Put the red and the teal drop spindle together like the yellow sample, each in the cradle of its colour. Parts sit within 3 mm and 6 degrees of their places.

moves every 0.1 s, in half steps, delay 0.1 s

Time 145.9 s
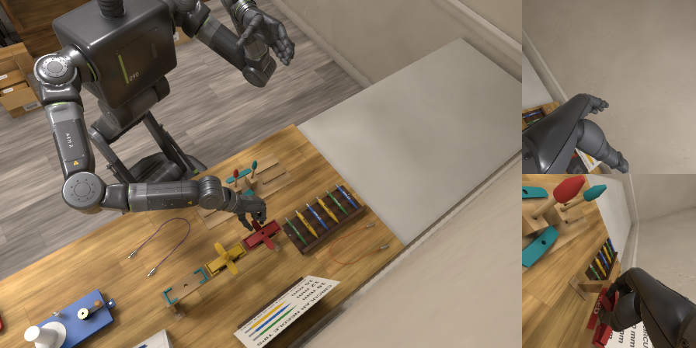C559 R521750349531584455583499556016t516525624i516567626m507544565r490542558l478541552e410701346 L516638416487498401401496513096t515512623i521394624m504394625r487393622l472396602e520713478

R484468521500502500500t499494500i499507500m499500506r500499506
R472462542500510500500m500500502l500500503
R459468560501520503500i500504500m500500502r500501503l500500502
R453472579502530501500t500499500m500500502r500500502l500500502e494504499
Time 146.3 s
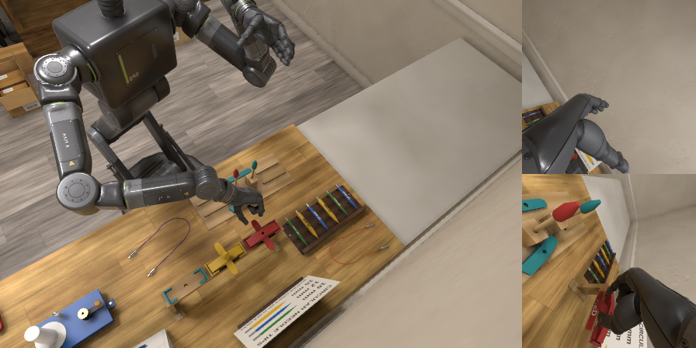C559 R517745355529584454585499552024t515519624i515574626m507543571r490540564l478540557e408700345 L516638416487498401401496513096t515512623i521394624m504394625r487393622l472396602e520713478

R454476589502536501500m500501503
R459482601502542501500
R467484608503548502500
R475490610503550502500
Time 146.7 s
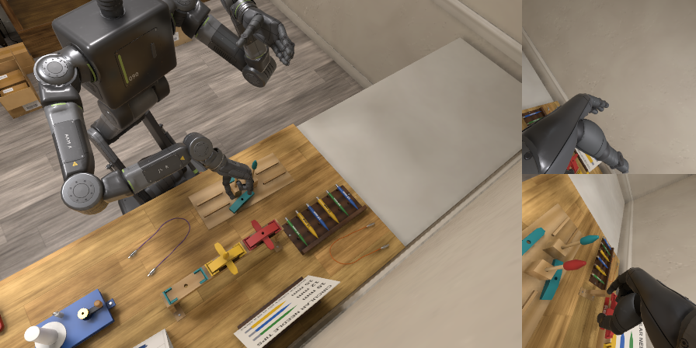C559 R507741373516585449596499528025t515519624i515575626m507543574r490540566l478540559e410702346 L516638416487498401401496513096t515512623i521394624m504394625r487393622l472396602e520713478

R486496605502548501500
R496500588502542501500
R503504568502536501500e574514560
R506504547502528501500e554506547
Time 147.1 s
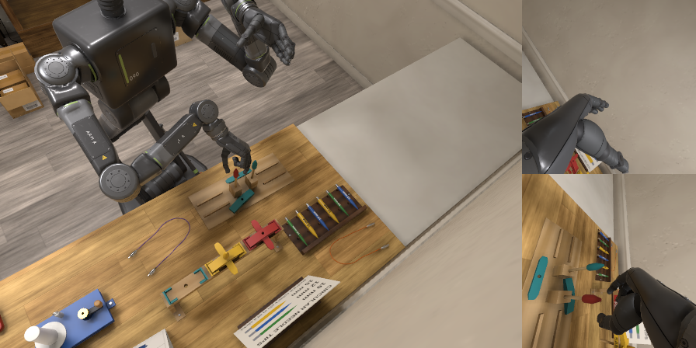C559 R504740393499586449600499495025t515519624i515575626m507544574r490540566l478540559e427708358 L516638416487498401401496513096t515512623i521394624m504394625r487393622l472396602e520713478

R505502528502518501500
R500502512
hold
R498498499500500500500
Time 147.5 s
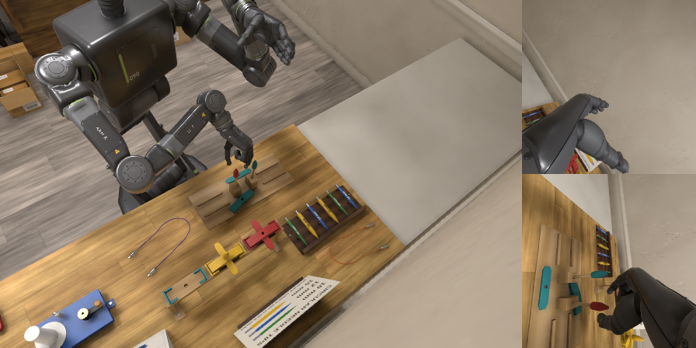C559 R505741398492586450599499484025t515519624i515575626m507544574r490540566l478540559e434709365 L516638417487498401401496513096t515512623i521394624m504394625r487393622l472396602e520713479

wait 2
R497498501
Rt500502500i500497500
R494508494t500505500i500494500
R494522487i500494500
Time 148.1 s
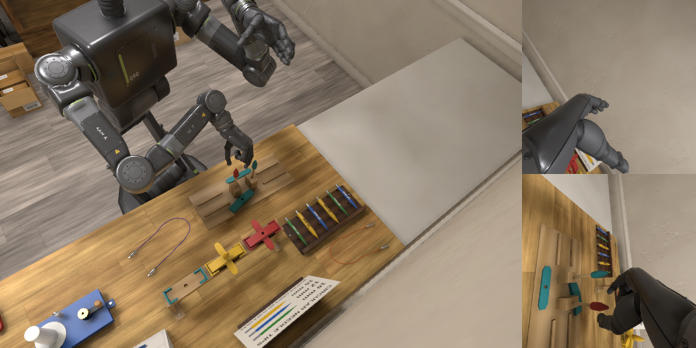C559 R505741398492586450599499484025t515519624i515574626m507544574r490540566l478540559e435709365 L516638417487498401401496513096t515512623i521394624m504394625r487393622l472396602e520713479

R494528483499500497500t500504500i500494500
R494526483t500504500i500493500
R494520487t500504500i500493500
R496514491t500504500i500493500
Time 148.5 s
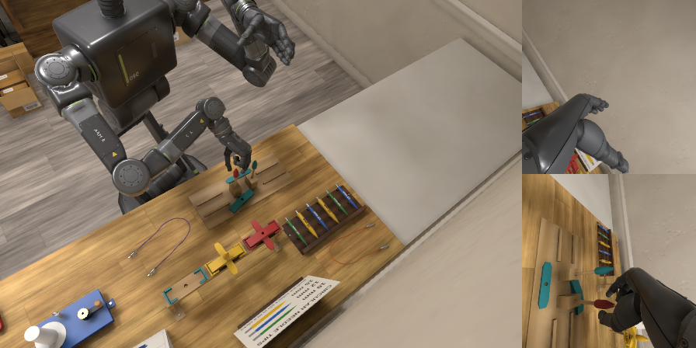C559 R504746395493586450599498484015t515525624i515566626m507544574r490540566l478540559e431711364 L516638416487498401401496513096t515512623i521394624m504394625r487393622l472396602e520713479

R497508494t500504500i501493500
Rt500504500i501493500
Rt500504500i500498499
Rt500501499i501495498
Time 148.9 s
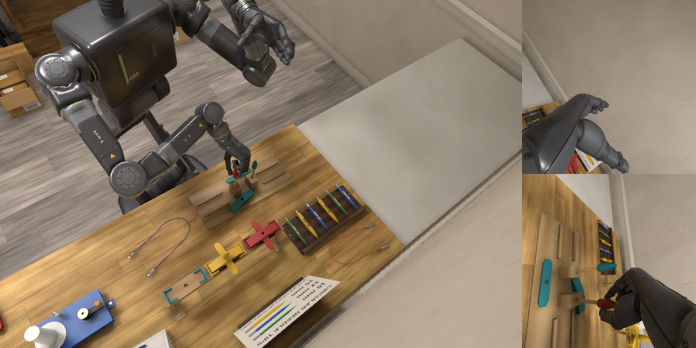C559 R504749393493586450599498484008t515529624i516559627m507544574r490540566l478540559e430712363 L516638416487498401401496513096t515512623i521394624m504394625r487393622l472396602e520713479

Rt501507498i502489496m500500499r500500499l501500499
Rt501512497i502484495m500500497r500500497l501500497
Rt502514496i503483494
Rm500500497r500500497
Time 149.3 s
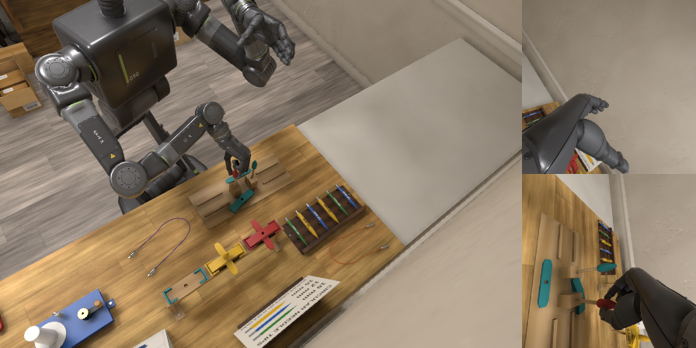C559 R504749393493586450599498484006t515530624i516558626m507544573r490540564l479540558e430712363 L516638416487498401401496513096t515512623i521394624m504394625r487393622l472396602e520713479

Rt501514496m500500497r500500497l500500498
R497490501m500500497l501501498
R497470501m500500497r500500497l501501498
R497444501m500500497r500501497l500501498
